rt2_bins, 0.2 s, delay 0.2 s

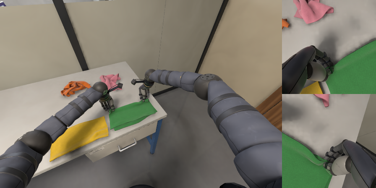R 661 -126 829, -37 0 -93, 91 22 -37, 3, tips 17 40 124, 24 58 126, 4 58 125, -12 51 122, -27 53 110. L 610 87 828, -33 -17 -93, -90 -22 37, 1, tips 17 -45 122, 22 -61 126, 5 -59 125, -13 -54 122, -28 -57 110. Base. Head -10 45. Camera 131 -14 1428, 70 -12 -71, -17 -98 0

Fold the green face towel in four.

0 128 128 128 128 128 128 255 128 128 128 128 128 128 128 128 128 128 128 128 128 128 128 128 128 128 128 128 128 255 128 128 128 128 128 128 128 128 128 128 128 128 128 128 128 128 128 128 128 128
